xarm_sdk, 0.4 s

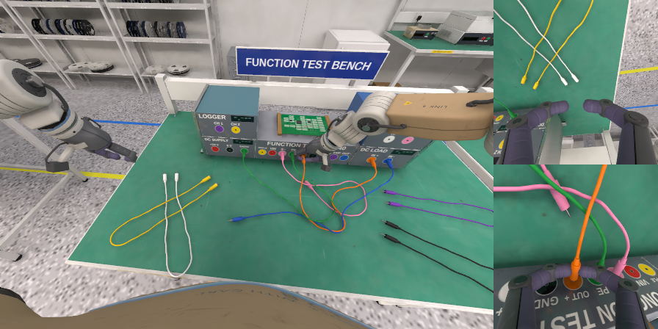R 548 -164 896, 30 28 -91, -10 96 26, 6, tips 0 -13 130, 0 10 130. L 367 373 1043, 29 -3 -96, 10 99 0, 19, tips 0 18 130, 0 -17 130. Base. Camera 97 9 1384, 64 6 -77, 10 -99 0
right.set_servo_cartesian([547.6, -164.3, 895.8, 164.3, 18.2, -179.1])
right.set_gripper_position(43)
right.move_thumb(0.0, -12.6, 130.1)
right.move_index(0.0, 10.4, 130.0)
left.set_servo_cartesian([366.5, 373.1, 1042.9, -179.8, 17.0, 174.2])
left.set_gripper_position(126)
left.move_thumb(0.0, 18.2, 129.9)
left.move_index(0.0, -17.0, 130.4)
base.move(0.0, 0.0, 0.0)

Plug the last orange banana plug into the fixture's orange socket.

right.set_servo_cartesian([556.4, -165.1, 896.5, 164.2, 18.2, -179.2])
right.set_gripper_position(0)
right.move_thumb(0.0, 2.5, 120.0)
right.move_index(0.0, -11.6, 115.0)
left.set_servo_cartesian([366.7, 373.0, 1042.8, -179.8, 17.0, 174.2])
left.set_gripper_position(125)
left.move_thumb(0.0, 17.9, 129.7)
left.move_index(0.0, -17.3, 130.6)
base.move(0.0, -0.1, 0.0)
